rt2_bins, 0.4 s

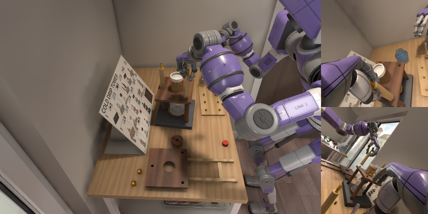R 408 -292 197, 37 47 -80, 50 63 60, 76, tips 15 1 125, 24 92 126, 6 92 126, -10 40 66. L 545 13 297, 0 0 -100, -61 79 0, 17, tips 15 -29 124, 24 -61 125, 7 -61 125, -10 -40 63. Base. Camera 586 770 827, 8 -73 -68, -100 -6 -5

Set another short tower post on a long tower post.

0 128 128 128 128 128 128 53 128 128 128 128 128 128 128 128 128 128 128 128 128 127 127 128 128 128 219 128 128 128 128 128 128 128 128 128 128 128 128 128 128 128
